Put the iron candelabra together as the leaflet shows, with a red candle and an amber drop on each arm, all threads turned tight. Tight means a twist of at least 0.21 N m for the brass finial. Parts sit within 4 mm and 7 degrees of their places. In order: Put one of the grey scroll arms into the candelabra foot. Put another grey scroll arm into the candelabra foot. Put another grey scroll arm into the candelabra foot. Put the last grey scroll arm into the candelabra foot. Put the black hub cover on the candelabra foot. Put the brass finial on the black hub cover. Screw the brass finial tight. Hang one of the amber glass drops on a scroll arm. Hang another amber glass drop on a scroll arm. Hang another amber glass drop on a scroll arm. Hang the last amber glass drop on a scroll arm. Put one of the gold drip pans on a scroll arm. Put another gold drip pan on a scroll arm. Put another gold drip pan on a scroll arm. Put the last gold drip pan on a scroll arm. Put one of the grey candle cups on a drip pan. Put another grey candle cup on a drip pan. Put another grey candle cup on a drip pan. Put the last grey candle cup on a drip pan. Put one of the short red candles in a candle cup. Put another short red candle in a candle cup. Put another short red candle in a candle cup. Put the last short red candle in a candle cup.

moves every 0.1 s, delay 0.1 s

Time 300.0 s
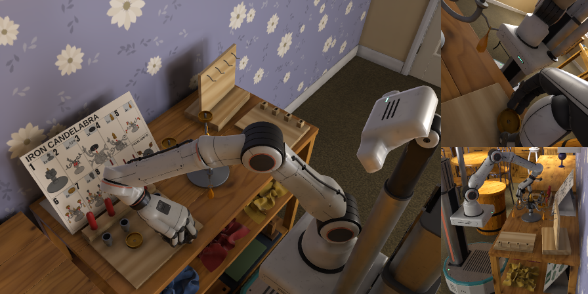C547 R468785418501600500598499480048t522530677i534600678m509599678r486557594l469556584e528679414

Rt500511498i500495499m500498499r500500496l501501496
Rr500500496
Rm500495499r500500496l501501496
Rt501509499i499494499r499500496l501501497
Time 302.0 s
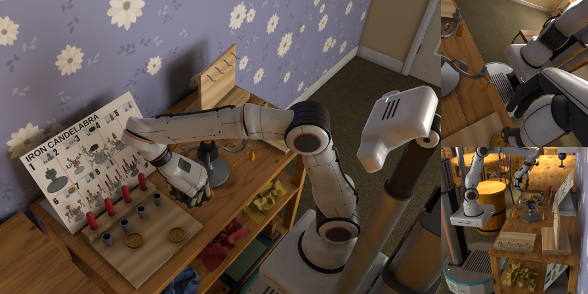C547 R478753431487599501598513488027t522542677i533591678m509589678r486557594l470555584e553663415

Rt500504500i500495500m500495500
Rt500505500i500495500m500494500
Rt499495500i500506500m500508500
Rt499488500i500513500m500515500
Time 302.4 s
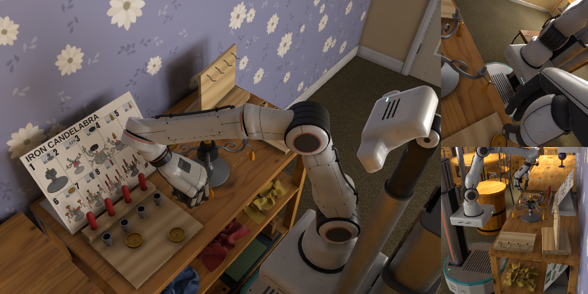C547 R478753431488599501599512488014t522548677i534584678m509582678r486557594l470555584e553664415

Rt500483500i500518500m500519500
Rt500483500i500517500m500517500
Rt500488500m500511500
hold
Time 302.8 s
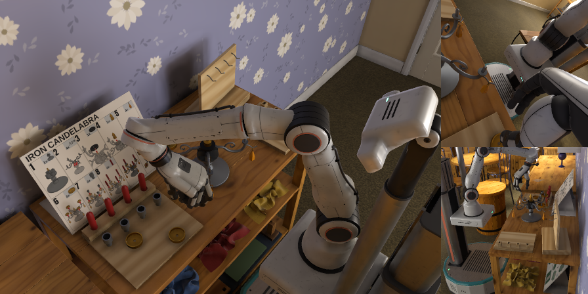C547 R478753431488599501599512488050t521531677i534603678m509603678r486557594l470555584e553664415

hold
hold
hold
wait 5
R500492499499498500500
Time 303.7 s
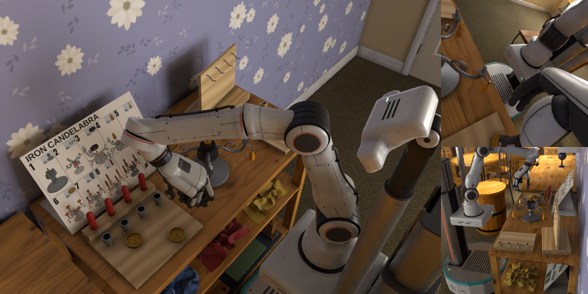C547 R478753431488599501599512488062t521525677i534608678m509608678r486557594l470555584e553664415

R499486497499494500500
R495495493500486498500
R492510489501478496500
R489526486501472495500
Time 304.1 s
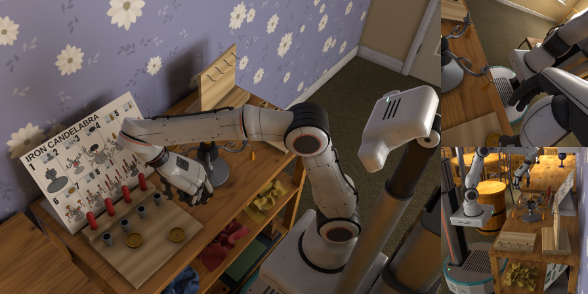C547 R476751429490599499599510504062t521525677i534608678m509608678r486557594l470555584e552664414

R488536484501469495500
R489543484502470495500
R491544486502474496500
R494535491501482498500
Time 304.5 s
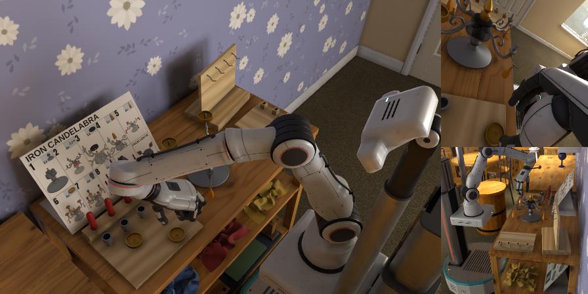C547 R471767422499600498589501546062t521525677i534608678m509608678r486557594l470555584e543668408

R497525495500490500500
R499511498500496501500
hold
hold
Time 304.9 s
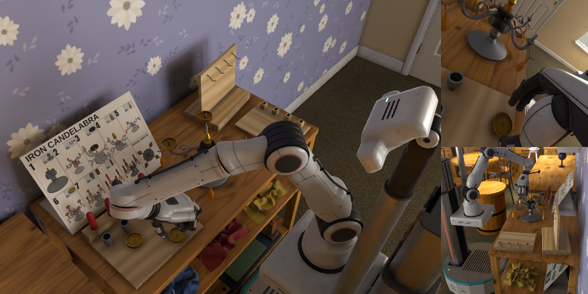C547 R470777420501600499581500559062t521525677i534608678m509608678r486557594l470555584e539670406

hold
R502509501
R501517501
R501519500
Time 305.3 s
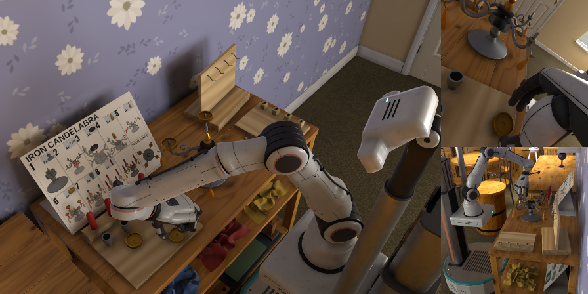C547 R470778420501600499581500558062t521525677i534608678m509608678r486557594l470555584e539671406

R501515500500500500500
R502509500
hold
R501499500
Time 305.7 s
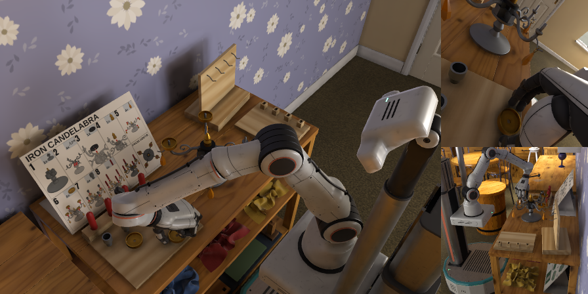C547 R470785420501600499581499558062t521525677i534608678m509608678r486557594l470555584e536672405

Rt500505500i500497500m500497500
Rt500507500i500495500m500494500
Rt500507500i500495500
Rt500505500i500495500m500494500
Rt500505500i500495500m500494500
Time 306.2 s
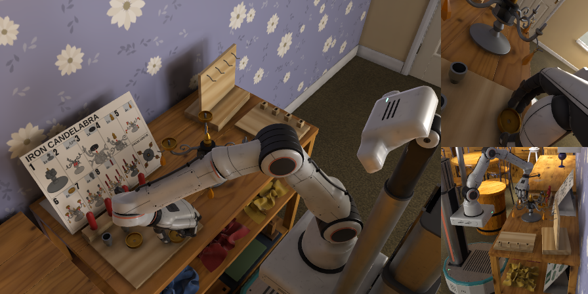C547 R470785420501600499581500558053t521530677i534604678m509604678r486557594l470555584e536672405

Rt500499500i500495500m500499500
Rt500503499i500499500m500498499
Rt501508498i500499499m500497498r500500498l501500499
Rt501512498i500498499m500495498r500500496l501501496
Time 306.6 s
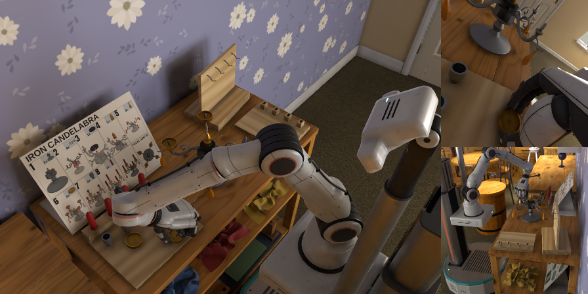C547 R470785420501600499581500558048t521530677i534600678m509601678r486557594l470555584e536672405

Rt501512498i499496499r500500496
Rt500510498r500500496l501501496
Rr500500496l501501497
Rr500501496l501501497
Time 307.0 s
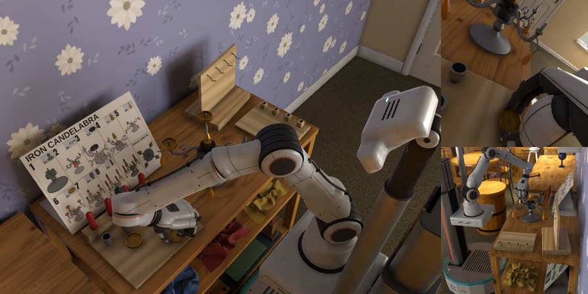C547 R470785420501600499581500558046t522533677i533601678m509601678r486557589l470556580e536672405

Rr500501496l500501497
hold
R501497500r500501496l500501497
R501489501
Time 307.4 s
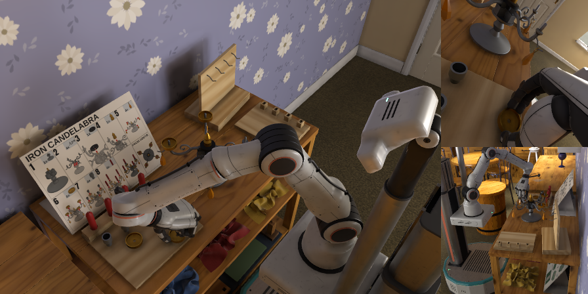C547 R470785420501600499581500558046t521533676i533601678m509601678r486558585l470558576e536672405

R502477502r499501497l500501497
R506462507500501500500r499501497
R510450514500502500500
R515446522501503500500r500502499l500500499
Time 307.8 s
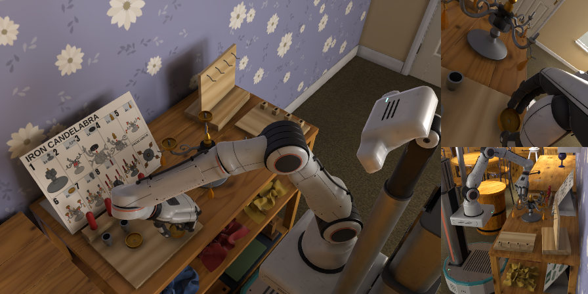C547 R471775421501600499582500558046t521533676i533601678m509601678r486559581l469559573e541670406

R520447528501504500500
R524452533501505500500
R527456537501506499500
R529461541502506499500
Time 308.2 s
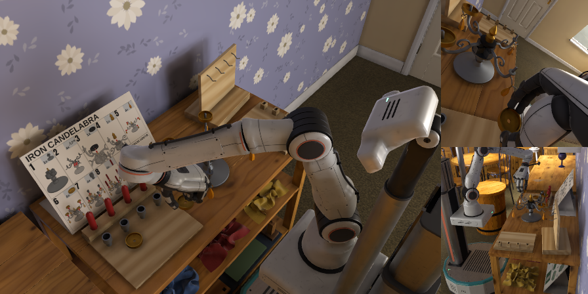C547 R479753433500600499585501553046t521533676i533601678m509601678r486560580l469559572e554663410

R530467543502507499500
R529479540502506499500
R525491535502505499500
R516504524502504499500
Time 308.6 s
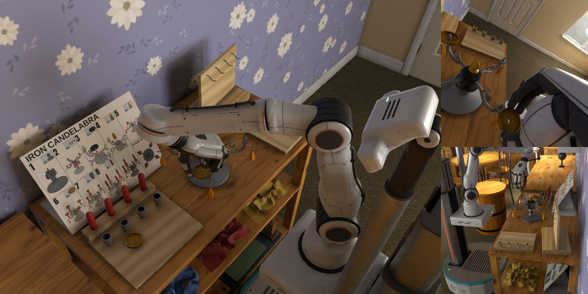C547 R491739450499600500589501545046t521533676i533601678m509601678r486561580l469559572e565659413

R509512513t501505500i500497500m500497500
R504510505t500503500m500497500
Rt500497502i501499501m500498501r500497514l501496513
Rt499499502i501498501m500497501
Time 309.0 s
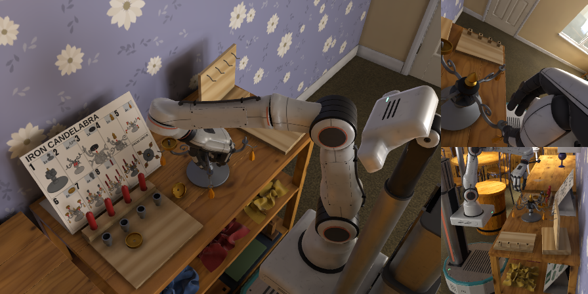C547 R496741457500600501591500542031t522543675i533596677m509595677r486561580l469559572e567659414

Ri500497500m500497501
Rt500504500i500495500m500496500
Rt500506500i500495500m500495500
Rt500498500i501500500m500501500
